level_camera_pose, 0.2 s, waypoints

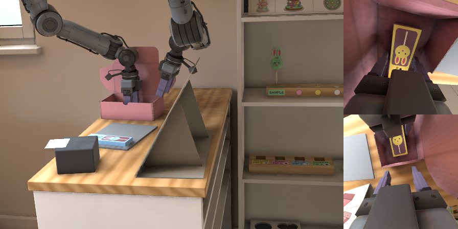R -53 427 1805, -36 93 12, 30 0 95, 60. L -182 501 1849, 0 100 0, -28 0 -96, 67. Base. Camera 534, -1 28 96, 100 5 0
R487607701464593512530500595060 L454625712500600500472500404067 B500500500

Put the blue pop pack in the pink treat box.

L454608709500600500471500404067 B501500500
